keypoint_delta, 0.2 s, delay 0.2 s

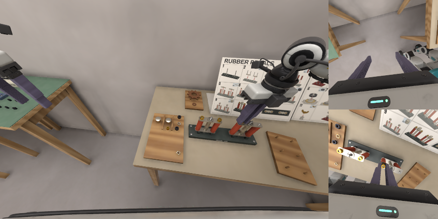R 323 363 266, 0 100 0, 100 0 8, 15. L -459 269 277, 0 100 0, 98 0 -20, 92. Base. Head -1 48. Camera 498, 0 75 67, 100 0 0

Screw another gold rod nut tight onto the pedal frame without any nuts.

R500503500517499513482499487
